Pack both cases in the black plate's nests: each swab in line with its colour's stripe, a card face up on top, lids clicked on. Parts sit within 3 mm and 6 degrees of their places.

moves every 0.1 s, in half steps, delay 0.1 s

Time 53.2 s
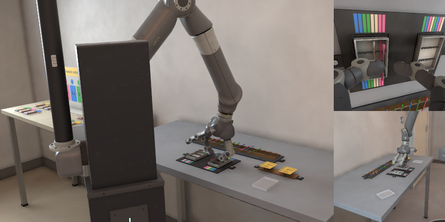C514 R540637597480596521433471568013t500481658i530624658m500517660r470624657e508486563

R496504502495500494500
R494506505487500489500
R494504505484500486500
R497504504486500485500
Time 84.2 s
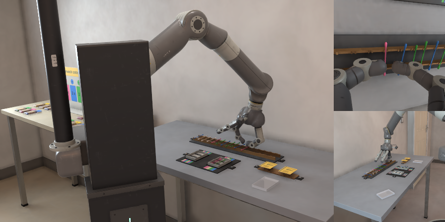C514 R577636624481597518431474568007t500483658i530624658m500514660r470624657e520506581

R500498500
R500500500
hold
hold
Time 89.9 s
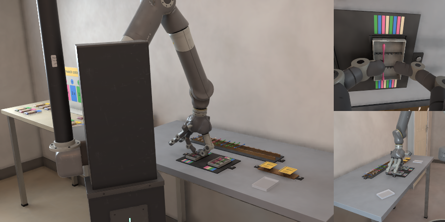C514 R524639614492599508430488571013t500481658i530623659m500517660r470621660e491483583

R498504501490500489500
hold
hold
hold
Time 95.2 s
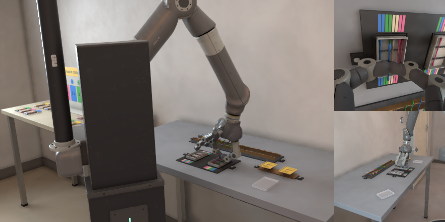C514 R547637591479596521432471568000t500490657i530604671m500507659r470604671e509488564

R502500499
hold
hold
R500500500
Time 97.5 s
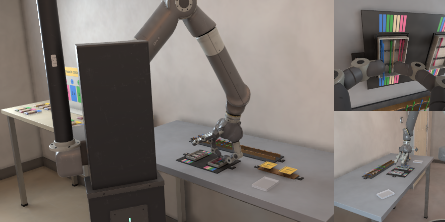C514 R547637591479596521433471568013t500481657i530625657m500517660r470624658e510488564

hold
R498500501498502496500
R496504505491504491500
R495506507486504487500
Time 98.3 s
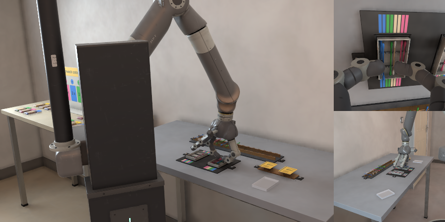C514 R546639592492599509432488572013t500481657i530625657m500517660r470625657e503486572

R499502503488500490500
R498502501492500493500
hold
hold
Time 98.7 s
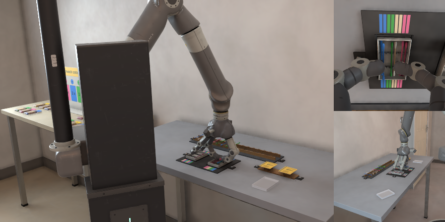C514 R546640592499600502431498573013t500481657i530625657m500517660r470625657e499485579

hold
hold
hold
R504480507501500502500
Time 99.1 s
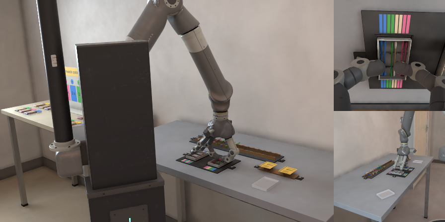C514 R546640592499600502431498573013t500481657i530625657m500517660r470625657e498485579

R510464520502500504500t500503500m500497500
R523470544505500504500t500502500i500499501m500497499r500498502
R535484568508498507500t500503500i500500499m500497500r500500501
R542494582510498511500t500501500i500499500m500498499r500499501
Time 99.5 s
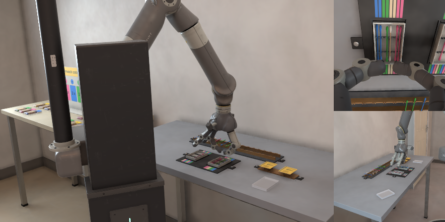C514 R550634599497600504431494572009t500482657i530624657m500515659r470624657e497484579

R544498585510498511500i500501499m500499501r500500499
R545498587510498511500i500502498m500498499r500499500
R545498587512498510500t500499500i500505496m500501500r500503497
R544500585512498510500t500501500i500505496m500501500
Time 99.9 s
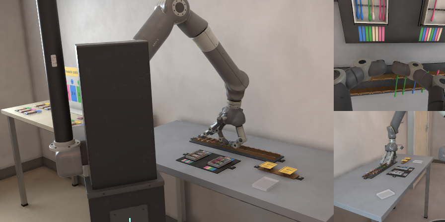C514 R560633619488599511431484570007t500483657i530621661m500513659r470620662e504492583

R540504578511500508500i500504496m500501501r500505496
R530512559507500505500t500501500i500501499r500505496e526544520
R519516537506500504500i500502498e519534515
R508512516
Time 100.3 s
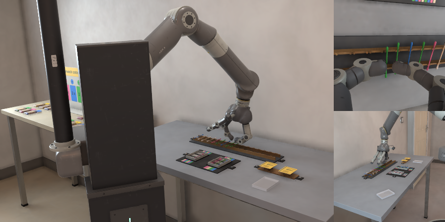C514 R567635634482597517432475569007t500484658i530622659m500514660r470623658e512503588

hold
hold
hold
R500510500
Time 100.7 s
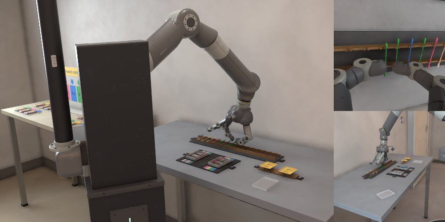C514 R568636635482597518432474568007t500484658i530623659m500514660r470623658e513505589

R500520500500502500500
R501522502500504500500
R503518501
R499510498
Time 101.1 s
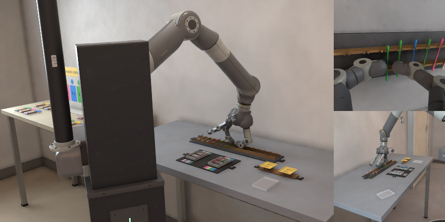C514 R568640635482597518433474570007t500484658i530623659m500514660r470623658e515507589

hold
R500500500
Rt500504500i500502498m500496500
Rm500495500
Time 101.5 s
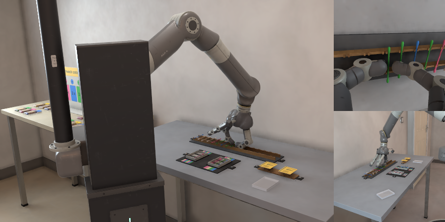C514 R568641635482597519433474570007t500484658i530623659m500514660r470623658e515507589

Rt500504500m500495500
Rt500504500m500495500
Rt500504500
Rt500499500m500498499
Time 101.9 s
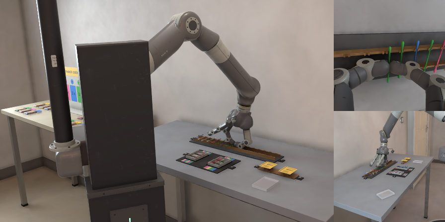C514 R568641635482597519433474570000t500488658i530622659m500509660r470623658e515507589

Rt500500499i500500499m500496497r500499501
Rt500501498i500497503r500495504
Rt500503498i500495504m500496498r500493506
R500498500i500496503r500493505
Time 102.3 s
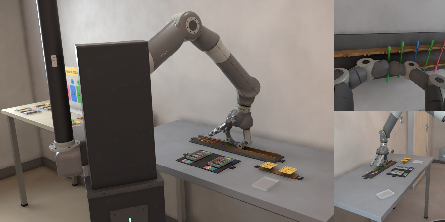C514 R568641635482597519433474570000t500488657i530619662m500507659r470620661e515507589

R502488499i500496503r500494505
R503476496i500495504r500495504
R510476488i500495504r500495504
R516486483i500497502r500499501
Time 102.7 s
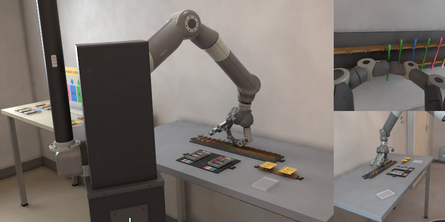C514 R568637635482597519433474570000t500489657i530614666m500506659r470614666e514506589

R512496489i500500499
Ri500501499
hold
hold
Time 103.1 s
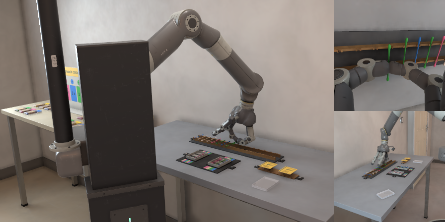C514 R571636633482597519433474570000t500489657i530608670m500506659r470612668e515505587

R496488493
R490478480
R474482455
R458494432501498502500
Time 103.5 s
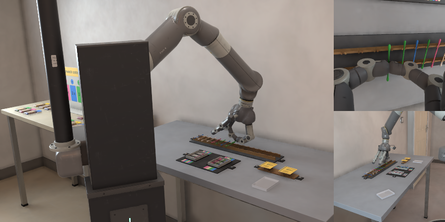C514 R569633629482597519433474570000t500489657i530608670m500506659r470612668e514503586

R450500420
R450500416503498501500
R447498415
R447500415502500504500
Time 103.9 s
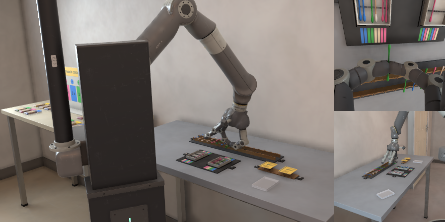C514 R558633611482596520432473568000t500489657i530608670m500506659r470612668e510493576

R450504420
R456508428499498503500
R469516448499498503500e500494487
R482524469i500504498m500498500
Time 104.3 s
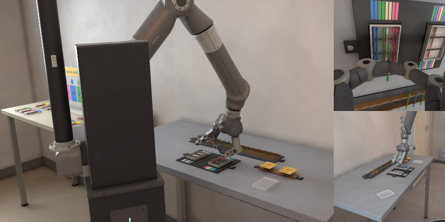C514 R547634595480596521432471568000t500489657i530608670m500506659r470612668e507487566

R492518488t500501500i500501499m500499500r500501500
Rt500499500i500499500m500501500
Rt500498500i500497502m500503500
R502500499t500496500i500496503m500504500
